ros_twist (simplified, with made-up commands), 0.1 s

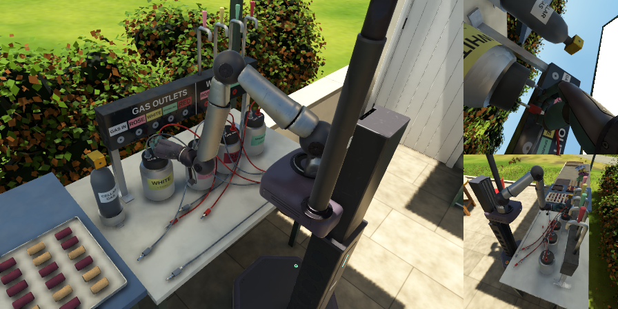R 583 246 266, 92 -40 -7, 40 91 11, 10, tips 14 33 125, 25 59 126, 5 57 125, -10 43 56, -22 41 51. Base. Camera -287 766 993, 53 -57 -62, -70 -71 5

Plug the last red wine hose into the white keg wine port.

twist: {linear: {x: -0.008, y: -0.004, z: -0.021}, angular: {x: 0.00, y: 0.00, z: 0.00}}
gripper: {position: 0.000}
thumb: {thumb_x: 0.000, thumb_y: 0.000, thumb_z: 0.000}
index: {index_x: 0.000, index_y: 0.000, index_z: 0.000}
middle: {middle_x: 0.000, middle_y: 0.000, middle_z: 0.000}
ring: {ring_x: 0.000, ring_y: 0.000, ring_z: 0.000}
little: {little_x: 0.000, little_y: 0.000, little_z: 0.000}
cmd_vel: {linear: {x: 0.000, y: 0.000}, angular: {z: 0.00}}
